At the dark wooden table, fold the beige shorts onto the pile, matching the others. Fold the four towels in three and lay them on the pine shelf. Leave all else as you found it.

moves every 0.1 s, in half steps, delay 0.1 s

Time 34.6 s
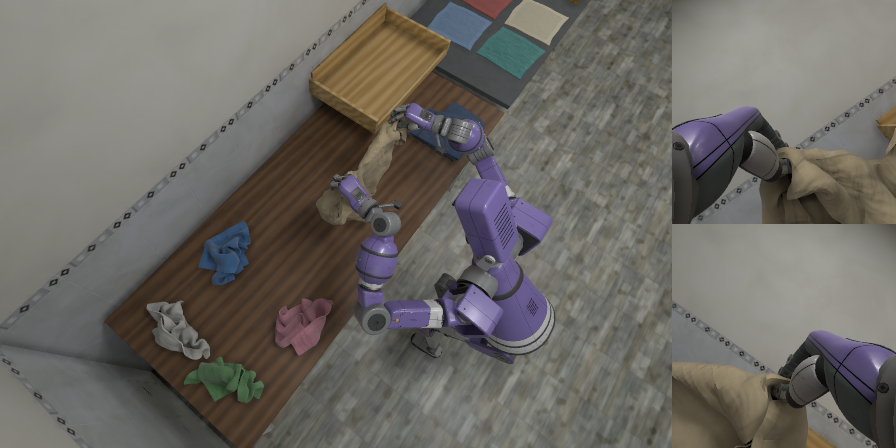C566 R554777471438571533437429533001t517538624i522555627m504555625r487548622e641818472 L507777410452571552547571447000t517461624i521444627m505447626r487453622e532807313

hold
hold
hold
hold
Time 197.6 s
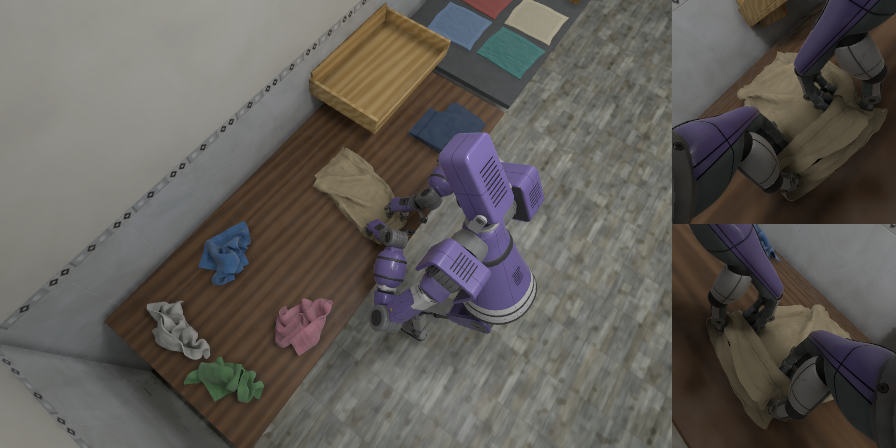C566 R570890435500600499405500531036t514518625i521569626m504569626r488563621e644836486 L550890414500600501553501415035t515477625i521427626m504427625r488433622e550860320

Rt501507500i500494500m500494500r500495500 Lt500494500i500506500m500505500r500505500
Rt501507500i499493500m500494500r500494500 Lt500494500i500507500m500505500r500506500
Rt501507499i499492499m500493499r500495500 Lt499494500i500508500m500506500r500506500
Rt500508499i499491499m500493499r500494500 Lt499494499i499503499m500506500r500506499
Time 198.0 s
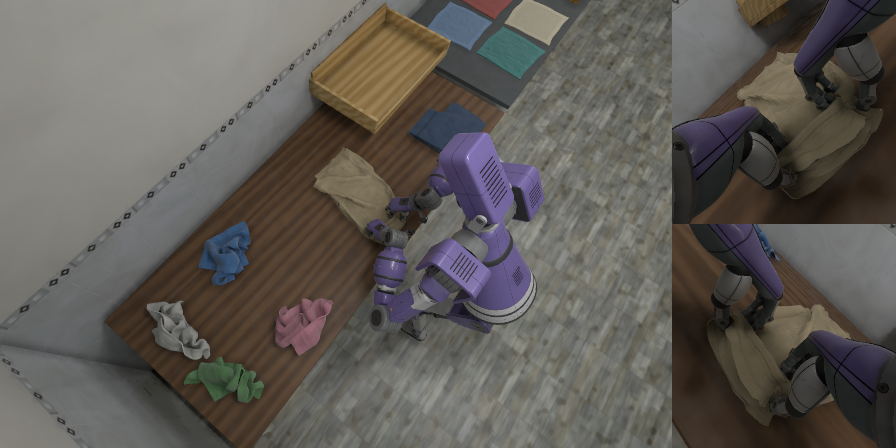C566 R570890435500600499405500530028t515522625i522565626m504565626r488558622e644836486 L550890414500600501553501415027t516472625i522430626m504431626r488438622e550860320

Rt500508500i500491499m500493499r500494499 Lt499493499m500506500r500506499
Rt500506500i500496499m500494499r500494499 Lt500494499m500506499r500506499
Rt500502500i500498499m500494500r500494499 Lt500495500m500506500r500505500
Rm500494500 Lt500495500m500501500r500505500
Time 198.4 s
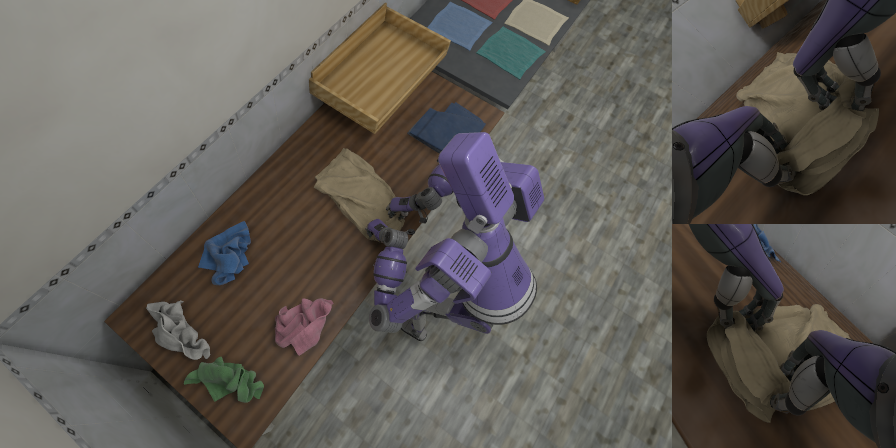C566 R570890435500600499405500530018t515526625i521560626m504558625r487551622e644836486 L550890414500600501553501415017t515466625i521432625m504436626r487444622e550860320

Rm500494499 Lt500495500r500506500
Rt500506499i500497499m501498499r501501500 Lt500493499r500507499
Rt501518496i499491497m501496497 Lt500492499r500507499
Rt503529491i499485494m501493496 L499508496t500492497i500503499m500502499r500496499
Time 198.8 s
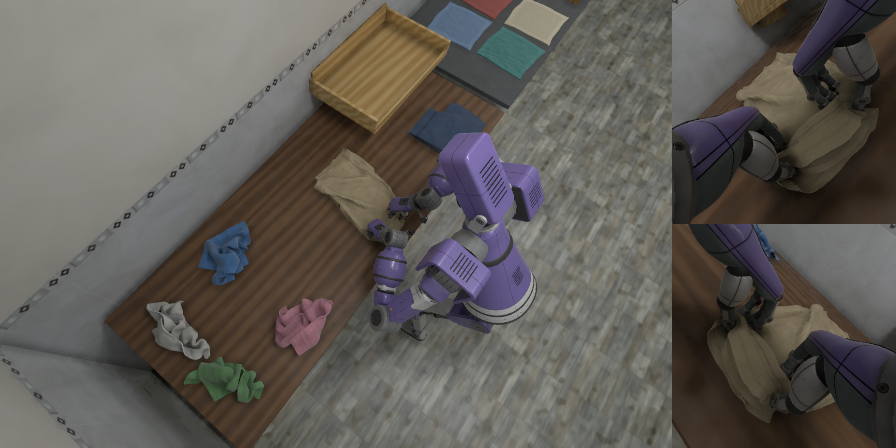C566 R570890435500600499405500530016t515526625i521560626m504555626r487550622e644836486 L550890414500600500552500415014t515464625i521432625m504436626r487448623e550860320

Rt504534486i499482492m500491495 Lt501481493i500510498m500506498r501492499
Ri499483493m500491496 Lt503471487i499516496m500510497
Rt503527488 Lt503471485i499518494m500511496
Rt503527488m501490496r500499500 Lt503473486
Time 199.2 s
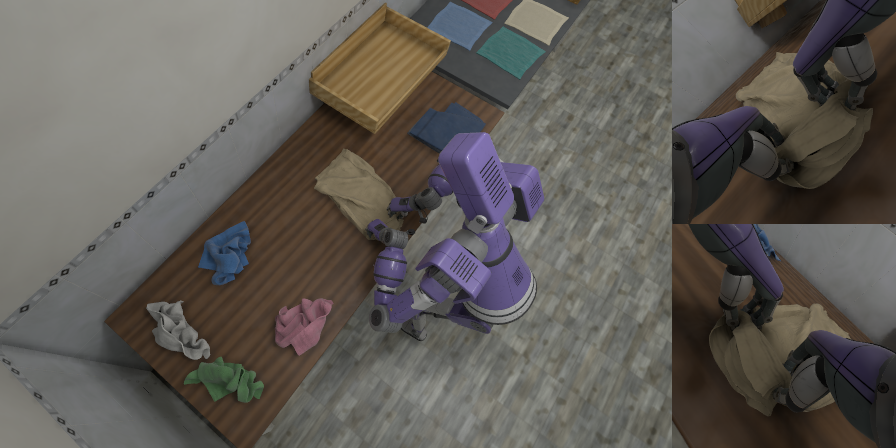C566 R570890435500600499405500531005t516536623i521557625m503554625r488551622e644836486 L550890414500600500552500415005t516456623i521435625m504437625r487441622e550860320

Ri499482493r500498500 Lr500502499
Rt503528488m501489496 Li499515495
Rr500498499 Lr500503499
Ri502482493r500498499
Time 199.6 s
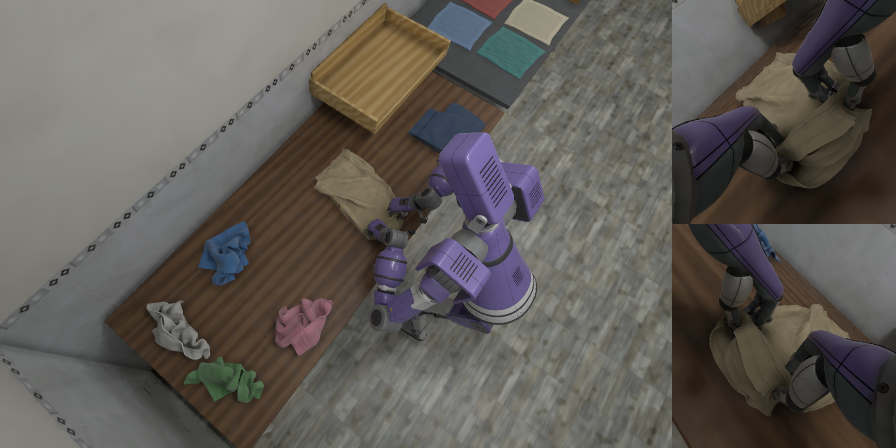C566 R570890435500600499405500530004t515535623i517555625m503553625r488549622e644836486 L550890414500600500552500415004t516456623i520435625m503437625r487442621e550860320

Rt504529487m502489495
Ri503481492r500498500 Lr500501499
Ri502481492
hold
Rm500489495 Lr501503499
Rt503530487
hold
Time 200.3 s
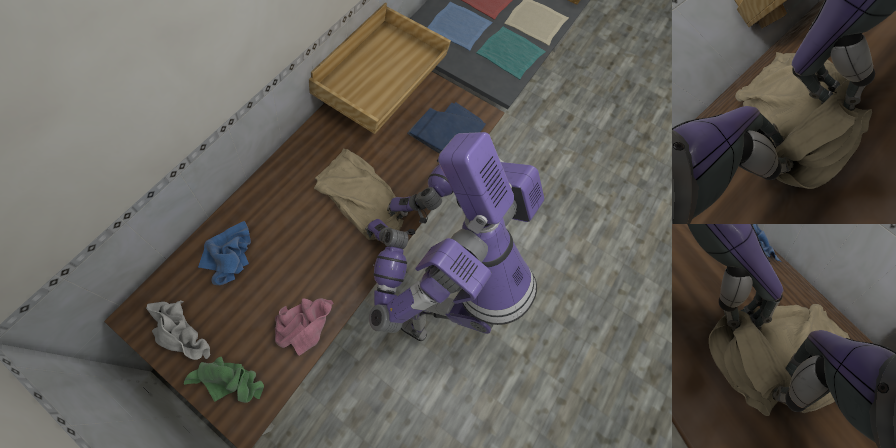C566 R570890435500600499405500530003t516535624i516555625m504553626r487548622e644836486 L550890414500600500552500415004t516456623i520435625m503438625r487442621e550860320

hold
Ri503481492
Rm502488494
hold
Rt501531486
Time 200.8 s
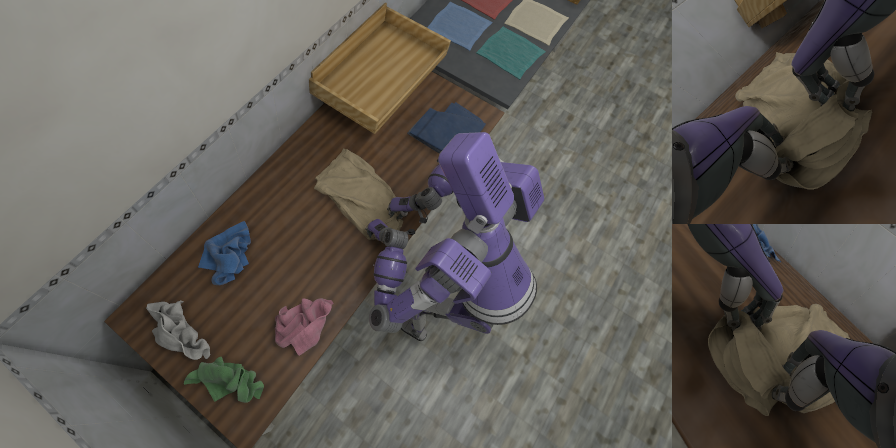C566 R570890436500600499405500531003t518535624i524554625m504552626r488548622e644836486 L550890414500600500552500415004t516456623i520435625m503438625r488443621e550860320

hold
hold
Ri495482492
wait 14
R499494506 L493492501
R495480509 L490478503
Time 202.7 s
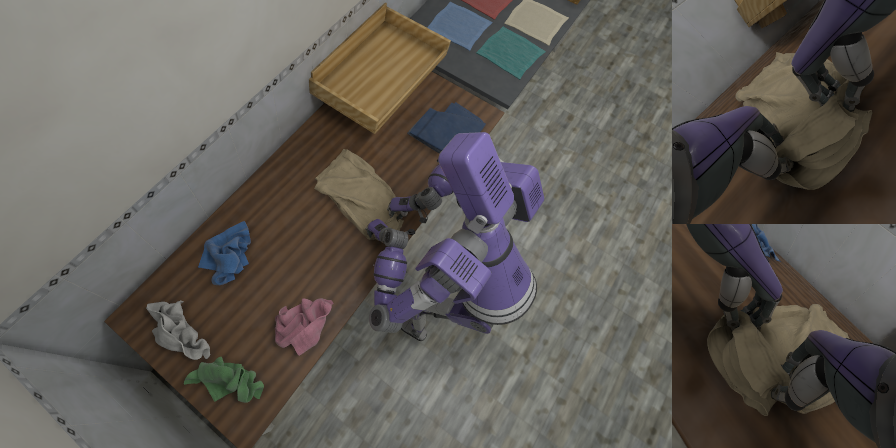C566 R570889436500600499405500531003t518535624i523554626m504552625r488548622e644836486 L550890414500600500552500415004t516456623i520435625m503438625r488443621e550860321

R492472512i496481491 L488468507
R492468509m501489495 L488466507500498500500
R492468509501500502500 L488466507r500501500
R490466510t500532486i493482492e490476510 L488466510
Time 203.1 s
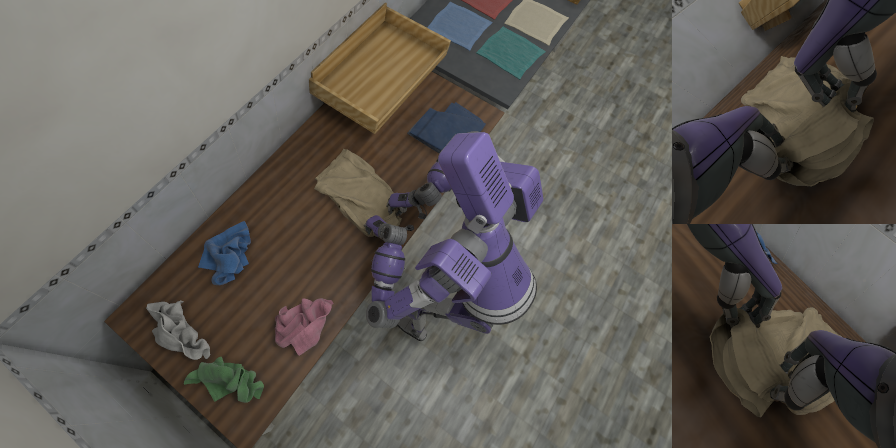C566 R568883438500600500405500531002t519535624i527553625m505551626r488548622e643833487 L548883415500600500553500415004t516456623i520435625m503438625r488443621e547860325

R484454518 L481452515
R478442523m499489494 L476442522
R475436526i494481491m499488494 L473436524r500500499e464480547
R476438524t500532485i494480491 L472436523
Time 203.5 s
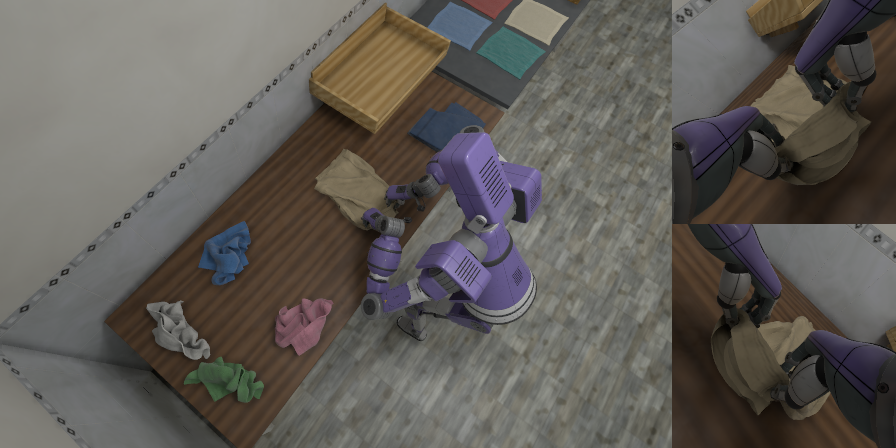C566 R564871442500600500405500531002t518535624i524554626m503551626r488548622e640825490 L543871420500600500553500415004t516456623i520435625m503438625r488443621e541857334

R475438523 L472436523r500501499
R475436523t502533485i496479491 L474436521r500503499
R482436519 L480436516501500502500r500502499
R490438513e486460508 L488436510r500502499e465462533
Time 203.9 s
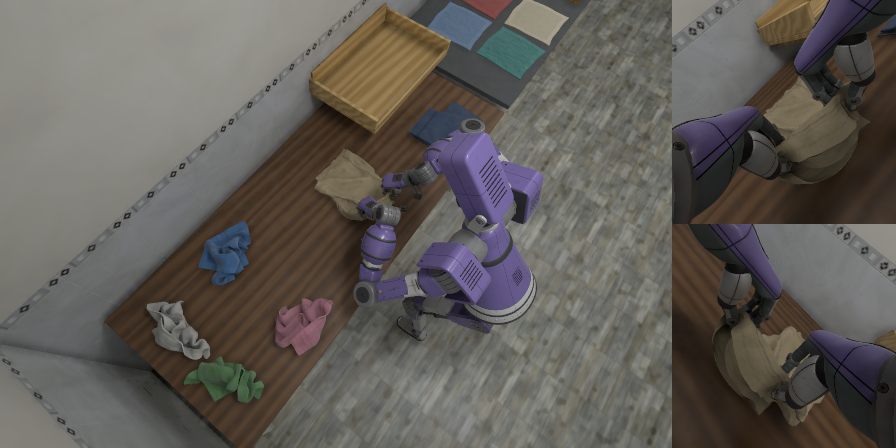C566 R558856447500600499405500531002t517535625i523554626m502550626r488547622e637818492 L538857424500600500553500415004t516456623i520435625m503438625r487443621e535852344

R493442508502500499500i497478491m503488495e488460507 L491440505e455446521
R493438508i497478490 L491438505e451432516
R493440508t502534485m504488494 L489438506e454428514
R493444508i499477490 L491444505e459432510
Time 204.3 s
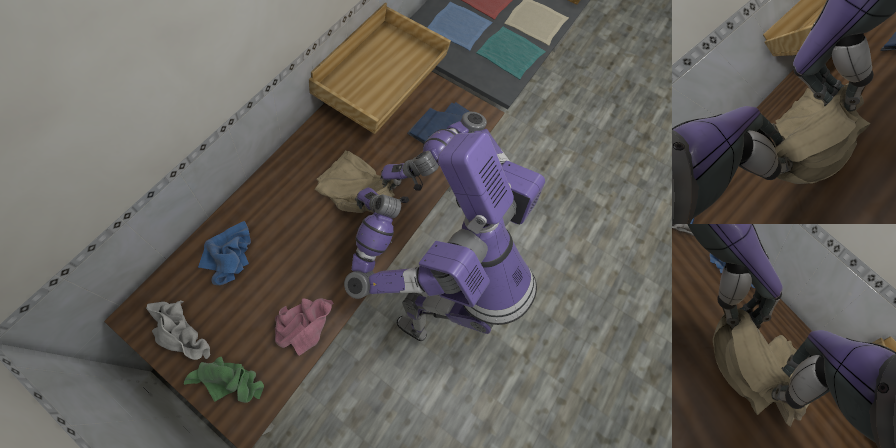C566 R557843448500600500405500531001t517535625i520554627m502549627r488547622e634810493 L536843426500600500553501415004t516456623i520435625m503438625r487443620e525838348

R497466505 L494466502e477458503
Rt502534484 L496486498
hold
hold
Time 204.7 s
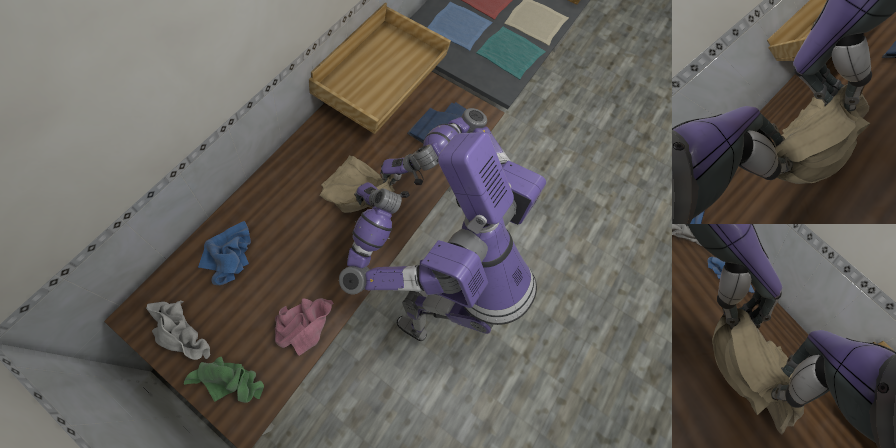C566 R556839449500600500405500531001t517536625i521554627m502549627r488547622e633807493 L536839426500600500553500415004t516456623i520435625m503438625r487443620e522833349

R503500500
hold
hold
R501502502
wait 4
R477506519 L476506514e491482492
R454512535 L454510532e488474494
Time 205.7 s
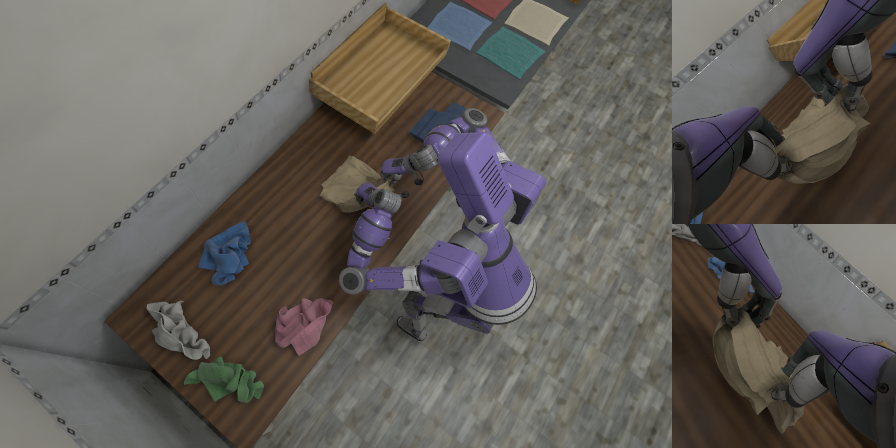C566 R556839449500600500405500531001t517536625i521554627m502549627r488547622e633807493 L536839427500600500552500415004t516456623i520435625m503438625r487443620e521832348

R444514542 L442512539
R446514544 L443512538
R444514542 L445512540
R444514542 L445512540
